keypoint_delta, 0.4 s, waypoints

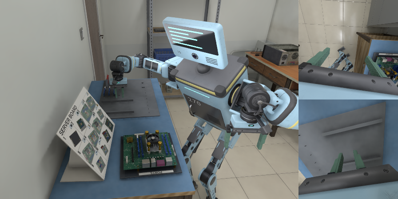R -205 648 1242, 0 100 0, -99 0 -10, 32. L 347 526 603, 1 100 0, -100 1 8, 110. Base. Camera 751, 0 48 88, 100 1 0

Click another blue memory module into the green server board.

R453508645499500500499500501 L500500500
